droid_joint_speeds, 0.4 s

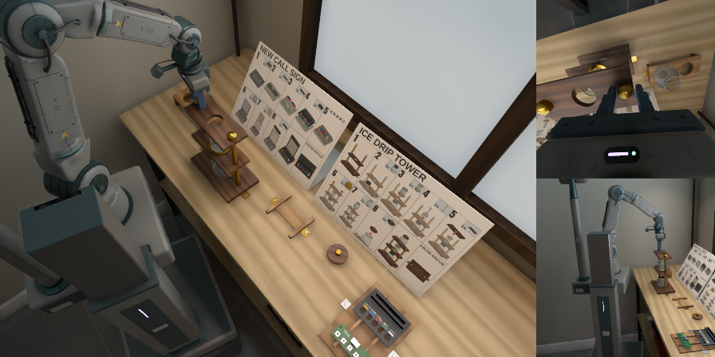R joints 49 8 -19 121 3 51 -165, 218 -355 276, 0 -1 -100, 100 10 0, 35. Torso joints 569. Base. Camera -584 -202 1095, 49 -23 -84, -43 -90 -1

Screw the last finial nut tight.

[-0.09, 0.02, -0.11, -0.01, 0.03, 0.02, 0.96, 0.82, 0.000, 0.000, 0.000, 0.000]
